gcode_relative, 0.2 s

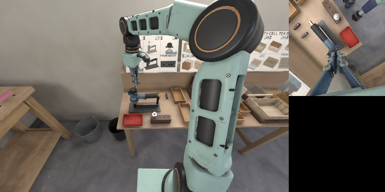R 496 198 1104, 0 -1 -100, -94 35 -1, 3. Base. Camera 2 136 1472, 72 1 -70, 2 -100 0

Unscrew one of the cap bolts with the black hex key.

G91 G1 X2.0 Y-0.6 Z0.1 A0.1 B0.0 C24.3 S0.0
